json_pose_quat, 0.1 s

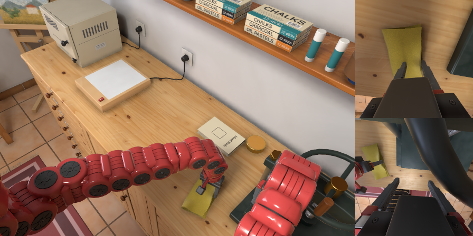R 683 -204 235, 0 0 -100, 0 -100 0, 80. L 689 8 30, 3 -1 -100, 29 -96 2, 40. Camera 270 -251 1002, 45 49 -75, 73 -68 0
{"right": {"position": [0.683, -0.204, 0.235], "rotation": [0.001, -1.000, 0.000, 0.001], "gripper": 0.080}, "left": {"position": [0.689, 0.008, 0.030], "rotation": [0.006, 0.989, 0.146, 0.013], "gripper": 0.040}}

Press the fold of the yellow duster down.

{"right": {"rotation": [0.000, -1.000, 0.000, 0.001]}, "left": {"position": [0.695, -0.012, 0.035], "rotation": [0.015, 0.989, 0.146, 0.029]}}
